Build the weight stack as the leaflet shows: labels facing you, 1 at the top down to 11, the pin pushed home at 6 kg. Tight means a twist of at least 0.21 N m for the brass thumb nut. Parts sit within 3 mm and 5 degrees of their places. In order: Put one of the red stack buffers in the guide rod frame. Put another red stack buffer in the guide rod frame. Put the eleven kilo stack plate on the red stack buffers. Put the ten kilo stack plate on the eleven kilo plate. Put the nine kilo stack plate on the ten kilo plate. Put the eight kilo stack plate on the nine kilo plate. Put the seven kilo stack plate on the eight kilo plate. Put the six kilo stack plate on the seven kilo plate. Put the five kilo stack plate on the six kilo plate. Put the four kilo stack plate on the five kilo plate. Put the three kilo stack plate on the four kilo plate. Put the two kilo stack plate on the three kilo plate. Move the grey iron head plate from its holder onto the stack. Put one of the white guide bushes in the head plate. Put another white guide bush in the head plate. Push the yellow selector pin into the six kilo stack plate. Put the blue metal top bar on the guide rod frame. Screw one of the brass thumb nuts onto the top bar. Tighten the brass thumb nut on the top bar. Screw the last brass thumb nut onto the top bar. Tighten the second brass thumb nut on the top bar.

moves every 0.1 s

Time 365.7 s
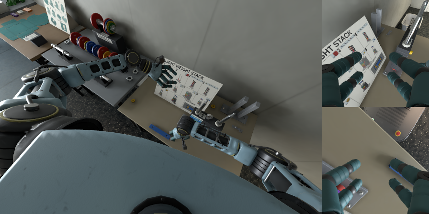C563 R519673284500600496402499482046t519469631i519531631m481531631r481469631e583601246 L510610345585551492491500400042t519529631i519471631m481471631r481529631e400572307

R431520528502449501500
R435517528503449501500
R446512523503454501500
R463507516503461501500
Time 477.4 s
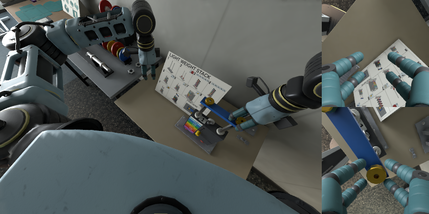C563 R562585279500600500592500539029t519478631i519523631m481522631r481477631e619544230 L481595343499600500493500600037t519527631i519474631m481473631r481526631e409548319

R500500498501429500500t500501500i500499500m500499500r500501500
R500500498501429500500i500499500
R500499499500429500500i500499500
R500499500500429500500
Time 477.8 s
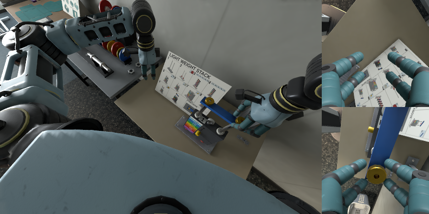C563 R562585279499600500535500594027t519479631i519522631m481522631r481478631e619545230 L481595343499600500493500600037t519527631i519474631m481473631r481526631e409548319

R500500500500429500500e499502502
R499500499500429500500
R499500499501428500500
R499500499501428500500
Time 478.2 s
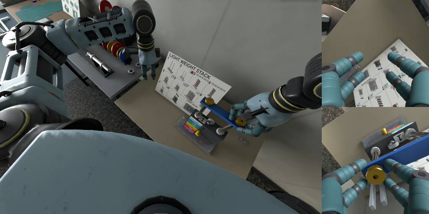C563 R562585279499600500456500590027t519479631i519521631m481522631r481479631e619547230 L481595343499600500493500600037t519527631i519474631m481473631r481526631e409548319

R500499499501429500500
R500499499500429499500e501500502
R500499499500429499500
R499499499500429499500
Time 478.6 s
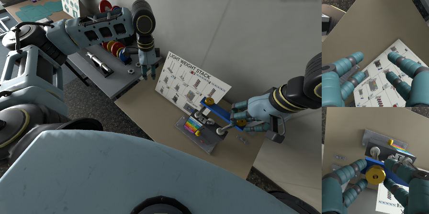C563 R562585279499600500404499529027t519479631i519521631m481522631r481479631e619547230 L481595343499600500493500600037t519527631i519474631m481473631r481526631e409548319

R499500499500429500500
R499500499500429500500
R500500499501428500500
R500500498501428500500e499502501
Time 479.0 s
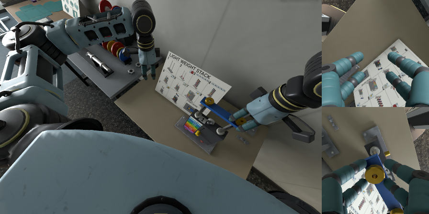C563 R562585279499600500413499451027t519479631i519521631m481522631r481479631e619548231 L481595343499600500493500600037t519527631i519474631m481473631r481526631e409548319

R499500498501429500500
R499499499500429500500
R499499499500429500500
R500499499500429500500e500501501
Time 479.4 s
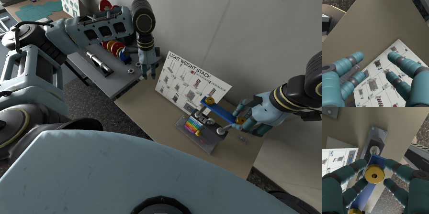C563 R562584279499600500476499403027t519479631i519521631m481522631r481479631e619549231 L481595343499600500493500600037t519527631i519474631m481473631r481526631e409548319

R500500499501429500500
R500500499501429500500
R499500498501441500500
R499499499501462500500
